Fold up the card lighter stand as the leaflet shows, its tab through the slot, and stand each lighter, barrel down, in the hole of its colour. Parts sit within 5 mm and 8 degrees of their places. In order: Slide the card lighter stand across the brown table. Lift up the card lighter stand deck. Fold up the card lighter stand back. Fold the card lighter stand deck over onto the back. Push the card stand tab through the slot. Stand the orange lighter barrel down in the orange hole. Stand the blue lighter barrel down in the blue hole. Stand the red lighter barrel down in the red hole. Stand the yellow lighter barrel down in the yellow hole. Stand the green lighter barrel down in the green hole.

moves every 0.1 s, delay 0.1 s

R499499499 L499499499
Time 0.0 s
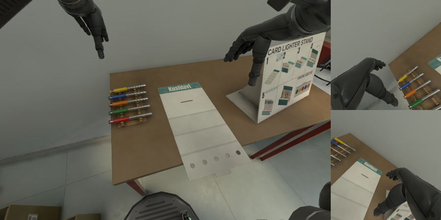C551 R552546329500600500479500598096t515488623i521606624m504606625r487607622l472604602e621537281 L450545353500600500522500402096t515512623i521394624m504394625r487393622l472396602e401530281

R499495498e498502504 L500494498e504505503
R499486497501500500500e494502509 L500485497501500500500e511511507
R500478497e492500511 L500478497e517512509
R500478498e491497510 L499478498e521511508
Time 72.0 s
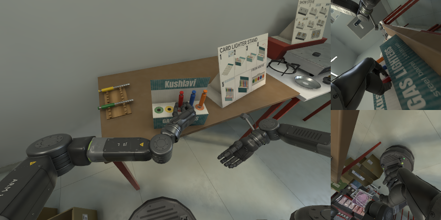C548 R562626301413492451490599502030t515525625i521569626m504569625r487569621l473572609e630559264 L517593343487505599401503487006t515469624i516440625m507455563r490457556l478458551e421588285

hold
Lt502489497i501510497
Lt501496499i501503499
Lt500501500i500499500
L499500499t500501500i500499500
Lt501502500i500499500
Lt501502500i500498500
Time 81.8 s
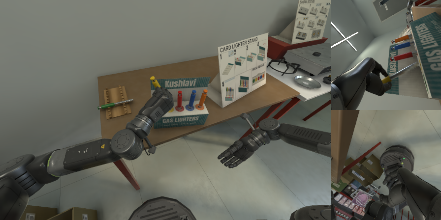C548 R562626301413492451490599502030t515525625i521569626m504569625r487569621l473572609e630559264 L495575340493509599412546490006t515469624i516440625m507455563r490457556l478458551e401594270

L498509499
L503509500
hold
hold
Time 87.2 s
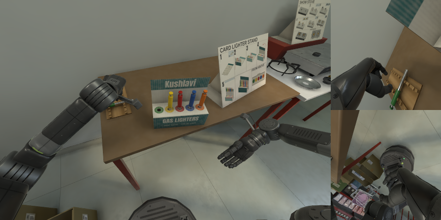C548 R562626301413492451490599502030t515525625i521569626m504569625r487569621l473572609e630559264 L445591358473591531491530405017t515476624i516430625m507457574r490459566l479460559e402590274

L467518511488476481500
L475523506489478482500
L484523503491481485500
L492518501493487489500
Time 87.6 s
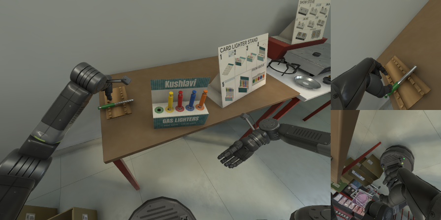C548 R562626301413492451490599502030t515525625i521569626m504569625r487569621l473572609e630559264 L434600361493600508529509405017t515476624i516430625m507457574r490459566l479460559e405591275

L497511501496492493500
L498504500498496497500
L499501499
hold
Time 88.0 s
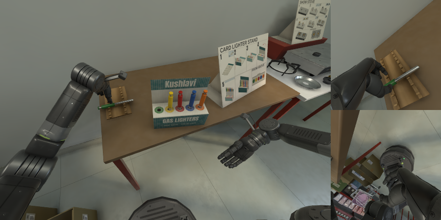C548 R562626301413492451490599502030t515525625i521569626m504569625r487569621l473572609e630559264 L433604361499600503536503407017t515476624i516430625m507457574r490459566l479460559e407592276

hold
hold
L499509499
L498519499
L497526499
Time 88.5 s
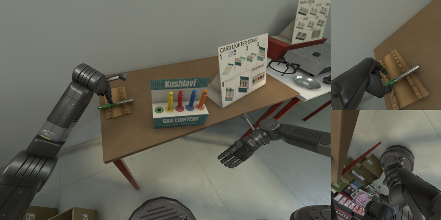C548 R562626301413492451490599502030t515525625i521569626m504569625r487569621l473572609e630559264 L433608361499600503536503407017t515476624i516430625m507457574r490459566l479460559e407594275

L497522500
L498514500501500500500
hold
hold
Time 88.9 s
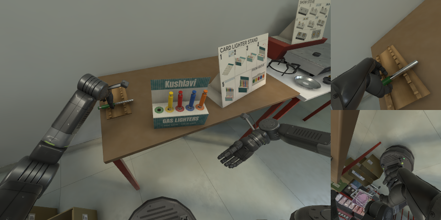C548 R562626301413492451490599502030t515525625i521569626m504569625r487569621l473572609e630559264 L433613362499600504536504407017t515476624i516430625m507457574r490459566l479460559e407597272

hold
Lt500496500i500505500
Lt500490500i500511500
Lt500489500
Lt500498500i500503499
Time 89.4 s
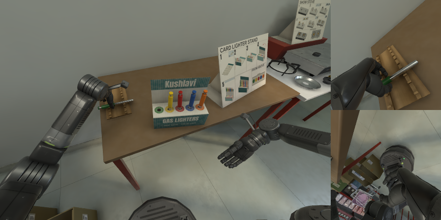C548 R562626301413492451490599502030t515525625i521569626m504569625r487569621l473572609e630559264 L433613362499600504536504407008t515470624i515437626m507457574r490459566l479460559e407597272

Lt501496498i501505497m500500497r500500498l500500498
Lt501490496i502510495r500500497
L499493499t501489496m500500497l501500497
L499481499t501488496i502510497m500500497r500500497
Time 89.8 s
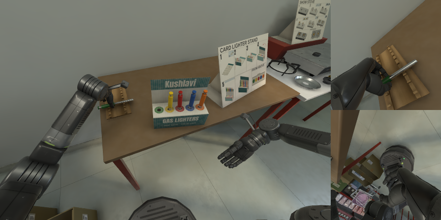C548 R562626301413492451490599502030t515525625i521569626m504569625r487569621l473572609e630559264 L433613362499600504536504407006t515469624i516440624m507457572r490459564l479460558e407597273

L502470498503503503500t501488497m500500497r500500497l501500498
L506464495509507508500t501489497m500500497r500500497l500500498e491490502
L512465491514512513500i501511497m500500497r500500497l500500498
L518467487518514517500
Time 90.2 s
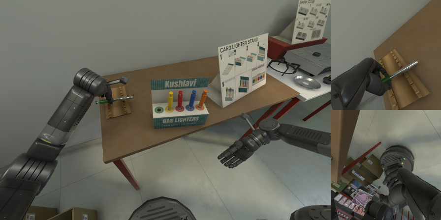C548 R562626301413492451490599502030t515525625i521569626m504569625r487569621l473572609e630559264 L435601361491599514528516405005t515468623i516439625m507456568r490460560l479460554e404593273

L525471482520516520500m500500497r500499497l500499498
L529475478521516520500
L530477476521517521500m500500497l500499498
L530479474520517521500m500499498r499499498
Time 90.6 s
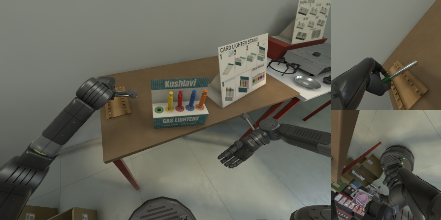C548 R562626301413492451490599502030t515525625i521569626m504569625r487569621l473572609e630559264 L444591355472586543500545411005t515468623i516439625m507456565r490459557l479459552e400595269

L529480472520517521500
L529480472519516521500e489498492
L531480473519516522500
L532479476519516522500
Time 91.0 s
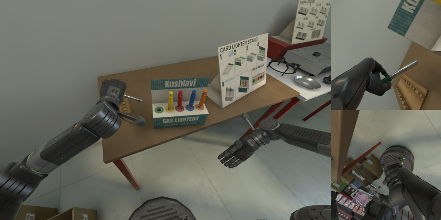C548 R562626301413492451490599502030t515525625i521569626m504569625r487569621l473572609e630559264 L454583347463565567471560426006t515468623i516439625m507455563r490458556l478459551e396594266

L533480480518517521500
L535479484518517522500
L537479489517517522500e498488508
L538479492517518522500e498484511
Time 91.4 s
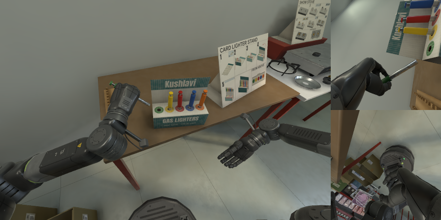C548 R562626301413492451490599502030t515525625i521569626m504569625r487569621l473572609e630559264 L468575340465535587439562450006t515468623i516439625m507455563r490458556l478459551e395592267

L537483495516517521500e498484511
L534491496514516519500e500488509
L526500498511513515500e499492504
L516509498508510512500e496497498
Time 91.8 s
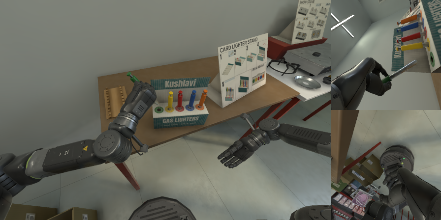C548 R562626301413492451490599502030t515525625i521569626m504569625r487569621l473572609e630559264 L482568339479509597416549477006t515468623i516439625m507455563r490458556l478459551e395587271

L506511499505507507500e495500495
L501508499
hold
hold
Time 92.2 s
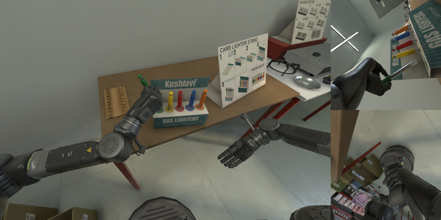C548 R562626301413492451490599502030t515525625i521569626m504569625r487569621l473572609e630559264 L485572339487502599410542487006t515468623i516439625m507455563r490458556l478459551e394587269

L500499499500500500500
L499500499
L497505500501500499500
L493511501501500497500
L490513500
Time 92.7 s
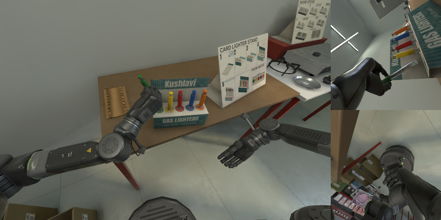C548 R562626301413492451490599502030t515525625i521569626m504569625r487569621l473572609e630559264 L485573339487501599411543488006t515468623i516439625m507455563r490458556l478459551e393589267

L490512499
L496511499
L502511500
L504507500
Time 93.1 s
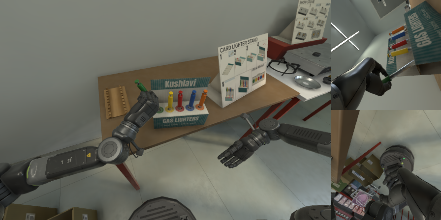C548 R562626301413492451490599502030t515525625i521569626m504569625r487569621l473572609e630559264 L483578339487501599411545488006t515468623i516439625m507455563r490458556l478459551e393593264

hold
hold
L499499499
hold
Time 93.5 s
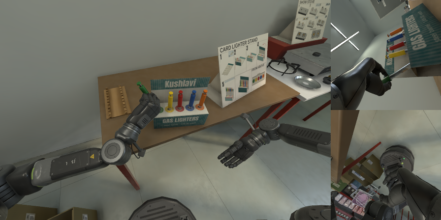C548 R562626301413492451490599502030t515525625i521569626m504569625r487569621l473572609e630559264 L484579339487501599411544488006t515468623i516439625m507455563r490458556l478459551e393593264

L502501499499500502500
L507504500499500505500
L512507501499500510500e506490514
L515509502499500515500
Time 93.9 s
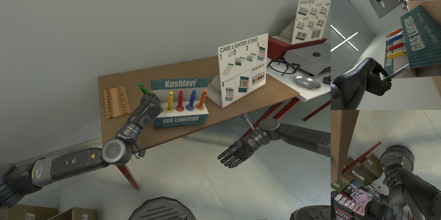C548 R562626301413492451490599502030t515525625i521569626m504569625r487569621l473572609e630559264 L485580339487501599410541487006t515468623i516439625m507455563r490458556l478459551e394592267

L515511501498500518500
L514513501497500519500
L512515501497500518500
L509517501498500516500
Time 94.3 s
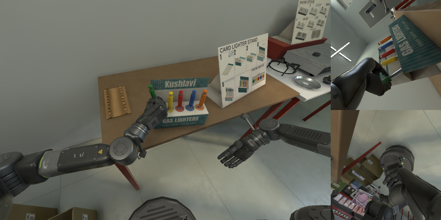C548 R562626301413492451490599502030t515525625i521569626m504569625r487569621l473572609e630559264 L491585340486501599403518486006t515468623i516439625m507455563r490458556l478459551e398586273

L506518500498500512500
L503519499499500508500
L501515499
hold
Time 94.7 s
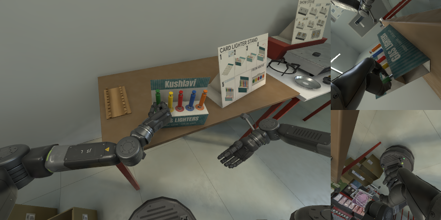C548 R562626301413492451490599502030t515525625i521569626m504569625r487569621l473572609e630559264 L494593340486501599401503486006t515468623i516439625m507455563r490458556l478459551e400587275

hold
hold
L499501499t501494499i501506499
L499502499t501500500i500501500
Lt500501500i500499500e501498502
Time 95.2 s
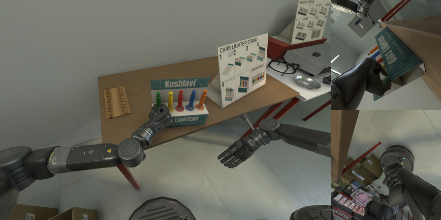C548 R562626301413492451490599502030t515525625i521569626m504569625r487569621l473572609e630559264 L494594340486500599401503486006t515468624i516439625m507455563r490458556l478459551e400587274

Lt500501500i500499500
Lt500502500i500498500
Lt500503500i500497500
hold
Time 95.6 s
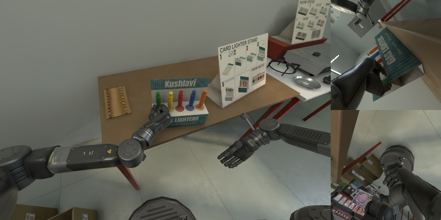C548 R562626301413492451490599502030t515525625i521569626m504569625r487569621l473572609e630559264 L494595340486501599401503486010t514471624i516436625m507455563r490458556l478459551e400586275

Lt501503500i500497500m500501504r500501502l500500503
Li500497500m500501507r500501506l500501503
L500498499t500502500m500501507r500501505l501503504
L500498493m499500503l501501505
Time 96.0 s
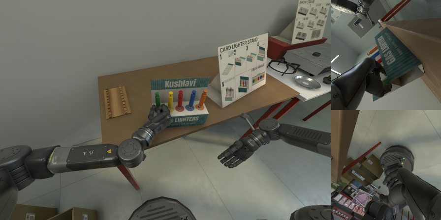C548 R562626301413492451490599502030t515525625i521569626m504569625r487569621l473572609e630559264 L494594340486501599401503486014t515474624i516433625m507457568r490459560l478460554e400586275

L501497487t500501501m499500502r500500502
L502498478i499499500m500500502r500500502
L504496473m500500502r500500502l500500502
L508490466m500500502r500500502
